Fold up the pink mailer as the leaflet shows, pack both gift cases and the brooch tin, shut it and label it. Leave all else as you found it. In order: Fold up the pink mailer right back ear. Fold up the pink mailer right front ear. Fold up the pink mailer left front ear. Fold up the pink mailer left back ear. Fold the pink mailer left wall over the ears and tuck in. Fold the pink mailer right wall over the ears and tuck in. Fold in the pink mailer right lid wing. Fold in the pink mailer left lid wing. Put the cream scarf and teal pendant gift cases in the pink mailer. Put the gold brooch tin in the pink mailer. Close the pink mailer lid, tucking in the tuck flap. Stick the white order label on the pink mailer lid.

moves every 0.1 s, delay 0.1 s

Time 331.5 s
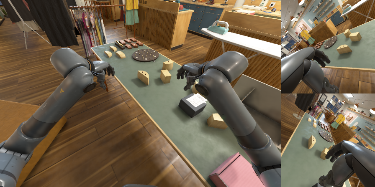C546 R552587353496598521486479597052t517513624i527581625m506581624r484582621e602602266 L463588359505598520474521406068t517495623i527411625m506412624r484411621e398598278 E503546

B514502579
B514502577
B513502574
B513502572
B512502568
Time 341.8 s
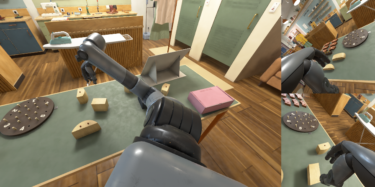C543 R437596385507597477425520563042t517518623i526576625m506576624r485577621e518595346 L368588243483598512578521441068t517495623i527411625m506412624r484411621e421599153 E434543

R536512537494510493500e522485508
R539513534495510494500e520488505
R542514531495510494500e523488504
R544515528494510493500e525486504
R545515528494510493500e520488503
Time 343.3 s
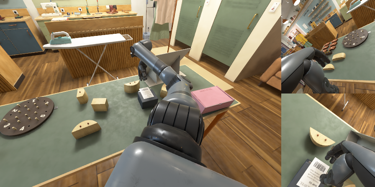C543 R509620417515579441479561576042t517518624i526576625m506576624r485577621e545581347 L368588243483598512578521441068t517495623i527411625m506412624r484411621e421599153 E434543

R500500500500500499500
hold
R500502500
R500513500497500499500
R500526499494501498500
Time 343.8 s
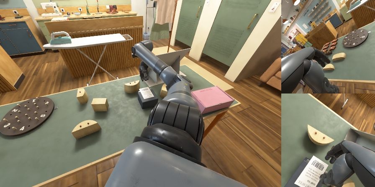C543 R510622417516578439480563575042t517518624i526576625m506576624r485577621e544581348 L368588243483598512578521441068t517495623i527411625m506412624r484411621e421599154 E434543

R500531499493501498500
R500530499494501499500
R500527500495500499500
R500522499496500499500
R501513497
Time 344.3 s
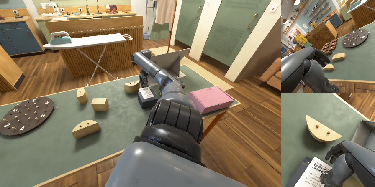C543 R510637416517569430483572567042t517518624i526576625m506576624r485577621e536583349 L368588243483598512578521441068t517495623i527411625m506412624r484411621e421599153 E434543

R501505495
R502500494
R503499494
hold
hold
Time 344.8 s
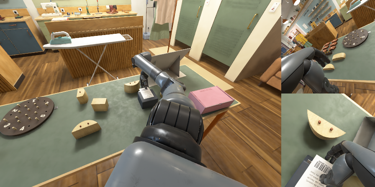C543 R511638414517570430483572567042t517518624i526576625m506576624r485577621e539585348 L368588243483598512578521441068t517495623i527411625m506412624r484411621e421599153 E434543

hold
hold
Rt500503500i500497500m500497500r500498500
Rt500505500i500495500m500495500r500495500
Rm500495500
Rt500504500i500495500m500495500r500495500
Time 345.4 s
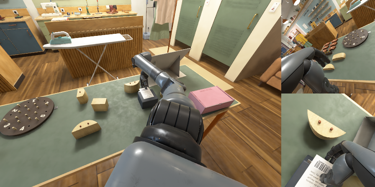C543 R511638414517570430483572567035t517521624i526572625m506572624r485573621e539585348 L368588243483598512578521441068t517495623i527411625m506412624r484411621e421599153 E434543

Rt500504500i500495500m500495500r500496500
Rt500504500i500495500m500495500r500496500
Rt500504500i500495500m500495500r500496500
Rt500504500i500495500m500495500r500496500
Rt500504500i500495500m500495500r500496500
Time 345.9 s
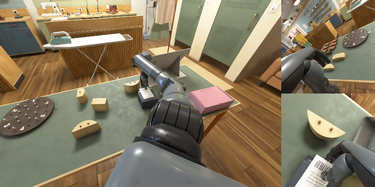C543 R511638414517570430483572567022t517527624i525565625m506565625r486567621e539585348 L368588243483598512578521441068t517495623i527411625m506412624r484411621e421599153 E434543

Rt500504500i500495500m500495500r500496500
Rt500504500i500495500m500495500r500496500
Rt500505500i500495500m500495500r500496500
Rt500505500i499495500m500495500r500496500
Rt500505500i499495500m500495500r500495500
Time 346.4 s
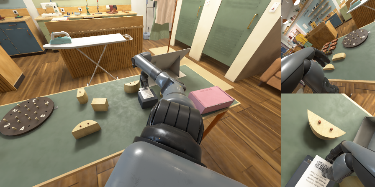C543 R511638414517570430483572567007t517533624i524557625m506557625r486560621e539585348 L368588243483598512578521441068t517495623i527411625m506412624r484411621e421599153 E434543

Rt500505500i500495500m500495500r500495500
Rt500505500r500495500
Rt501506498i500496498m500499499r501492500
R500501499t502516493i499490495m500497497r501493500
Rt503526488i499486493m500495496
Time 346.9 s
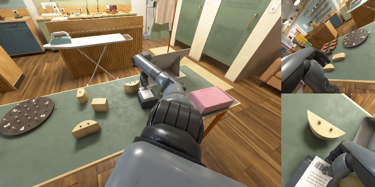C543 R511638414517569430483572567000t517537624i524552625m506551624r487551621e539585348 L368588243483598512578521441068t517495623i527411625m506412624r484411621e421599153 E434543

Rt504527487i499485493m500495497
Rt504526488r500499500
hold
Rt504524489
hold
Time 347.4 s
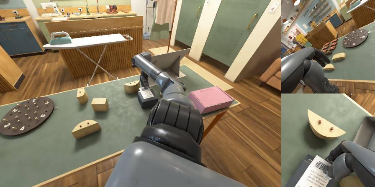C543 R511638414517569430483572567000t517540622i524552624m506550623r487548621e539585348 L368588243483598512578521441068t517495623i527411625m506412624r484411621e421599154 E434543

hold
R500493500
R500486498
R501482496502500500500
R502480494503500501500
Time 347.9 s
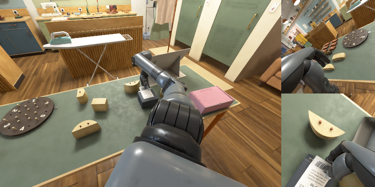C543 R511634413517570430483572568000t517541622i524551624m506550623r487548621e542585347 L368588243483598512578521441068t517495623i527411625m506412624r484411621e421599153 E434543

R503480492504500501500t503520492i499488495m500494498e522493494
R503482491504500501500t503514494i499491496m500495498e524489494
R503483492504500501500e521492493
R503483492505500502500t503515494i499491496e522493491
R502483491506500502500e523490491
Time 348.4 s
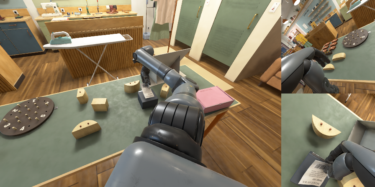C543 R512624409516576437482565573000t516541622i524550624m506551623r487548621e554581343 L368588243483598512578521441068t517495623i527411625m506412624r484411621e421599153 E434543

R503481491507500502500e520493491
R503479492508500502500
R502475492510500503500
R502470492513500504500
R502467493514500504500t504517493i499490496m500494497
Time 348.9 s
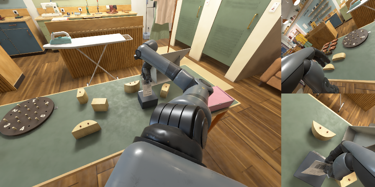C543 R514613405512586451479551584000t516541622i524550624m506551623r487548621e564581336 L368588243483598512578521441068t517495623i527411625m506412624r484411621e421599153 E434543

R502478496509500502500t504520492i499489496m500493497
Rt504522490i499487494m500493496
Rt504521491i499488495
R499501501t504515494i499491496m500495497
hold
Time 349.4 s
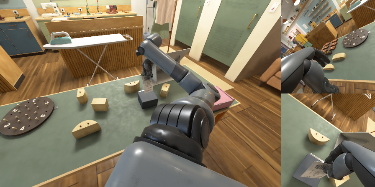C543 R514606404510591461478541589000t516541622i524550624m506550623r487548621e567581333 L368588243483598512578521441068t517495623i527411625m506412624r484411621e421599153 E434543

hold
hold
R499500499
hold
hold
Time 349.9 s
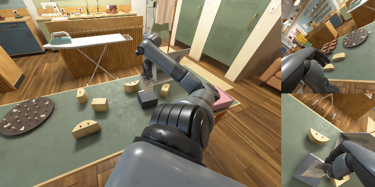C543 R514605404510591461478541589000t517541623i524550624m506550623r487548621e566581334 L368588243483598512578521441068t517495623i527411625m506412624r484411621e421599153 E434543

hold
R486499499499492500500
R471499499499484500500
R465498499499482499500
R465499498498481498500
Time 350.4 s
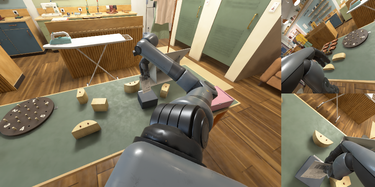C543 R506605403516591461465542584000t517541623i524550624m506550623r487548621e562579338 L368588243483598512578521441068t517495623i527411625m506412624r484411621e421599153 E434543

R466498498498481499500
R467498499499482499500t504517493m500494497e484485515
R466498498499482499500t503516494
R467499497498482499500t504518492i499490495
R467499497498482500500t504521491i499488495m500493496
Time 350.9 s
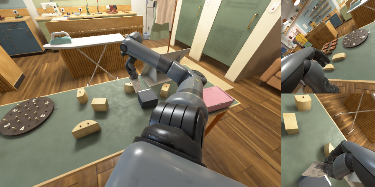C543 R488604403532589467440546565000t516541623i524550624m506550623r487548621e552571347 L368588243483598512578521441068t517495623i527411625m506412624r484411621e421599153 E434543

R467498495499481500500t505523489i499487494m500492496
R468498493499482499500
R468499491499482499500t505524489i499486493
R468499488500482499500m500492495
R468499486500482499500t504517494i499490496m500494497
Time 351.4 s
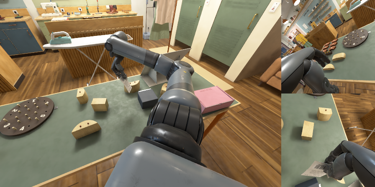C543 R470604400544587479422549539000t517541622i524550624m506550623r487548621e539566353 L368588243483598512578521441068t517495623i527411625m506412624r484411621e421599153 E434543

R469499485500482498500t504515494i499491496
R469499484499481498500
R469499484499481499500
R469500484500482499500
R471500483500482498500
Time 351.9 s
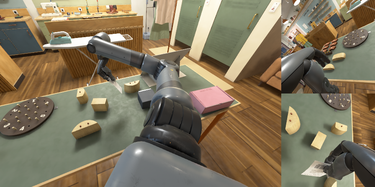C543 R453603392552585495415552509000t517541623i524550624m506550623r487548621e525568356 L368588243483598512578521441068t517495623i527411625m506412624r484411621e421599153 E434543

R471499482499482498500
R471499481499482498500
R472499479500481499500
R474499478501481499500
R475499477501482499500
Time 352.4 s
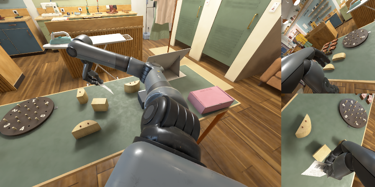C543 R437603382553583514419555479000t517541623i524550624m506550623r487548621e510570356 L368588243483598512578521441068t517495623i527411625m506412624r484411621e421599153 E434543

R475500476501482498500e480493499
R476500475501482498500e481491499
R477499475501482499500t503517493i499490495m500493496
R477500474501481499500t503516494i499490496m500494496e479498496
R477500475501481498500e479491497
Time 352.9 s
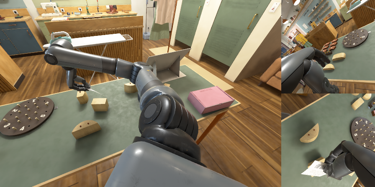C543 R423603370547581534433558454000t517541623i524550624m506550623r487548621e499569355 L368589243483598512578521441068t517495623i527411625m506412624r484411621e421599153 E434543

R478499475501482498500t504517493m500493496
R479499473501482499500t504520492i499488495
R481500472501482499500t504518492i499489495
R484500471501482499500t503516494i499491496m500494497e484494495
R485500470501481499500e486490496
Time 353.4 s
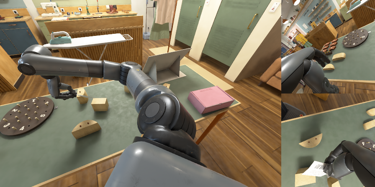C543 R411602356535579551455561435000t517541623i524550624m506550623r487548621e488566352 L368588243483598512578521441068t517495623i527411625m506412624r484411621e421599153 E434543

R487499470502481500500t504517493i499490495m500493496
R488500468502482500500t503516494i499490496
R489500468501482499500
R489500468501482499500m500494497e485496493
R489500468502481500500e485489494
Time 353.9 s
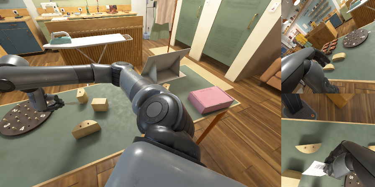C543 R403602339515577562481564426000t517541623i524550624m506550623r487548621e480565349 L368588243483598512578521441068t517495623i527411625m506412624r484411621e421599153 E434543

R489500469502482500500t504517493i499490495m500493496e486493493
R489500469502482499500t504520491i499488494e485497491
R489500471501483499500t504518492i499489495e485500490
R494500482501489500500t503515494i499490496m500494496
hold
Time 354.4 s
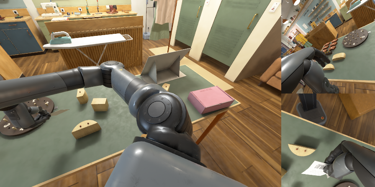C543 R396602323495574567506567426000t517541623i524550624m506549623r487548621e473563345 L368588243483598512578521441068t517495623i527411625m506412624r484411621e421599153 E434543

hold
R500500501
hold
B499500506
B497500517
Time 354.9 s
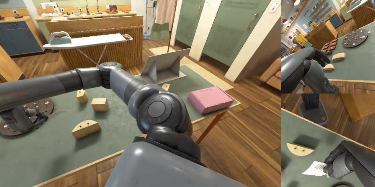C543 R396602322493574567507567426000t517541623i524550624m506550623r487548621e473563344 L368588243483598512578521441068t517495623i527411625m506412624r484411621e421599153 E434543

B495500531
R501499498 L501499498 B493500543
R500499497 L500500497 B491500552
L500500497 B489499560
B488499567
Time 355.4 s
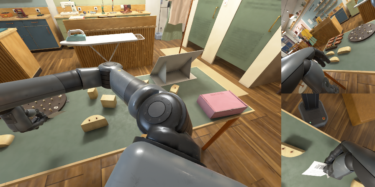C543 R396603322493574567507567426000t517541623i524550624m506550623r487548621e471563343 L368589242483598512578521441068t517495623i527411625m506412624r484411621e424599150 E434543

B488499572
R500500500 B487499575
B486499577
B486499576
R501499499 B487499574
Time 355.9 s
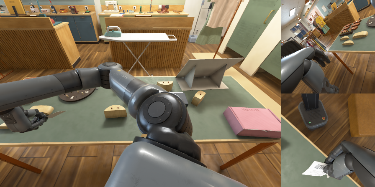C543 R396603322494574567507567426000t517541623i524550624m506550623r487548621e470563343 L368589242483598512578521441068t517495623i527411625m506412624r484411621e424599150 E434543

B488499569
B489499562
B491499554
R501500502 B492499545
B494499535
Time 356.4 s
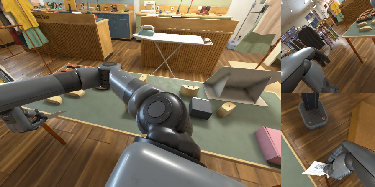C543 R396602322493574567507567426000t517541623i524550624m506550623r487548621e471563344 L368588242483598512578521441068t517495623i527411625m506412624r484411621e423599152 E434543

R501500502 B496500523
L500500502 B498500512
R500501502 L500500503 B496500503
B488500500
B476500499
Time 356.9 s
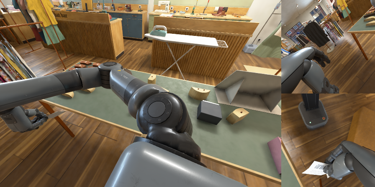C543 R396603322494574567507567426000t517541623i524550624m506550623r487548621e474563344 L368589243484598512578520441068t517495623i527411625m506412624r484411621e423599153 E434543

R504497498 B464500499
B454500499
B446500499
B440500499
B437500499
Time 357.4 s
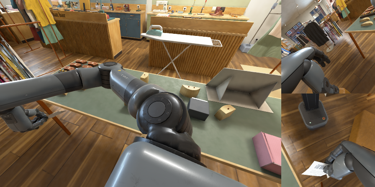C543 R396602322493574567507567426000t517541623i524550624m506550623r487548621e476563343 L368588243483598512578521441068t517495623i527411625m506412624r484411621e424599152 E434543

B436500499
B437500499
B441500499
B447500500
B454500500
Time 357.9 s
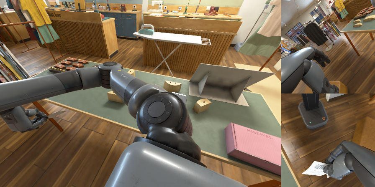C543 R396602323493574567507567426000t517541623i524550624m506550623r487548621e475563344 L368588243483598512578521442068t517495623i527411625m506412624r484411621e423599153 E434543

B464500500
B476500500
B488500500
B497500499
B501500496
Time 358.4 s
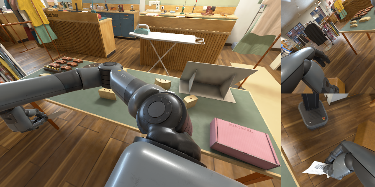C543 R396602323493574567507567426000t517541623i524550624m506550623r487548621e472563345 L368588243483598512578521442068t517495623i527411625m506412624r484411621e420599154 E434543

B501500490
B500500483
B500500477
R502499501 L502499501 B500500471
B500500466
